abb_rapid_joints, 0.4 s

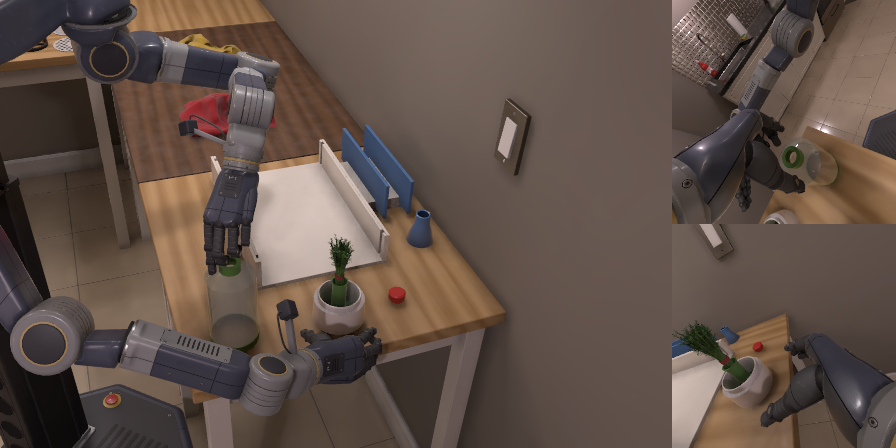R joints 2 49 -41 29 104 -52 -23, 603 82 65, -35 79 -50, 92 40 0, 96, tips 15 -12 123, 21 106 124, 4 106 125, -13 107 122, -28 104 102. L joints 47 69 -80 109 87 -71 -23, 399 57 206, 0 0 -100, -16 99 0, 71, tips 15 2 125, 18 -96 127, 4 -71 120, -12 -53 108, -21 -42 90. Torso joints 659. Base. Camera 887 -700 939, -29 74 -61, 92 39 4
T_ROB_R: MoveAbsJ [2.2,48.8,-40.7,29.2,103.9,-51.8,-23.1], vmax, fine, tool0;
T_ROB_R: g_MoveTo 96.0;
T_ROB_R: Set_thumb [15.0,-12.1,123.1];
T_ROB_R: Set_index [21.1,105.7,124.2];
T_ROB_R: Set_middle [4.0,106.3,125.3];
T_ROB_R: Set_ring [-12.5,106.7,121.6];
T_ROB_R: Set_little [-28.1,104.4,102.2];
T_ROB_L: MoveAbsJ [46.5,69.0,-80.4,109.1,86.5,-70.8,-23.0], vmax, fine, tool0;
T_ROB_L: g_MoveTo 70.9;
T_ROB_L: Set_thumb [15.1,2.1,125.3];
T_ROB_L: Set_index [17.6,-96.5,126.7];
T_ROB_L: Set_middle [4.0,-71.1,119.8];
T_ROB_L: Set_ring [-11.9,-52.6,108.4];
T_ROB_L: Set_little [-21.1,-41.6,89.8];
Set_torso [659.1];
Set_base [0.0,0.0,0.0];

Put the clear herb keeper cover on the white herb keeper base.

T_ROB_R: Set_index [21.1,105.6,124.3];
T_ROB_L: g_MoveTo 96.0;
T_ROB_L: Set_thumb [15.1,12.3,123.1];
T_ROB_L: Set_index [21.0,-105.6,124.3];
T_ROB_L: Set_middle [4.1,-105.7,125.2];
T_ROB_L: Set_ring [-12.1,-106.4,121.8];
T_ROB_L: Set_little [-27.3,-102.5,103.1];
Set_base [0.0,0.1,0.0];
